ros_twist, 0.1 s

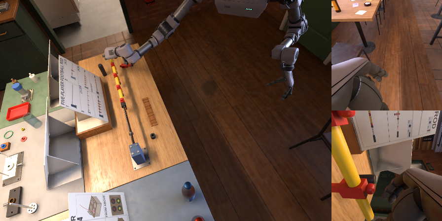R 444 -767 1011, -51 -57 -64, 65 -75 15, 39, tips 15 20 124, 23 74 126, 5 74 125, -11 40 66, -27 38 59. L 301 345 915, 29 -42 -86, -35 -88 31, 96, tips 15 12 123, 26 -105 124, 5 -106 125, -16 -106 122, -40 -102 103. Base. Camera 1223 150 1873, -47 -33 -82, -42 90 -11

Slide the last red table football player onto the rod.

right_twist: {linear: {x: -0.035, y: 0.022, z: -0.031}, angular: {x: -0.07, y: -0.60, z: -0.45}}
right_gripper: {position: 0.039}
right_thumb: {thumb_x: 0.000, thumb_y: 0.000, thumb_z: 0.000}
right_index: {index_x: 0.000, index_y: 0.000, index_z: 0.000}
right_middle: {middle_x: 0.000, middle_y: 0.000, middle_z: 0.000}
right_ring: {ring_x: 0.000, ring_y: 0.000, ring_z: 0.000}
right_little: {little_x: 0.000, little_y: 0.000, little_z: 0.000}
left_twist: {linear: {x: 0.000, y: 0.000, z: 0.000}, angular: {x: 0.00, y: 0.00, z: 0.00}}
left_gripper: {position: 0.096}
left_thumb: {thumb_x: 0.000, thumb_y: 0.000, thumb_z: 0.000}
left_index: {index_x: 0.000, index_y: 0.000, index_z: 0.000}
left_middle: {middle_x: 0.000, middle_y: 0.000, middle_z: 0.000}
left_ring: {ring_x: 0.000, ring_y: 0.000, ring_z: 0.000}
left_little: {little_x: 0.000, little_y: 0.000, little_z: 0.000}
cmd_vel: {linear: {x: 0.000, y: 0.000}, angular: {z: 0.00}}
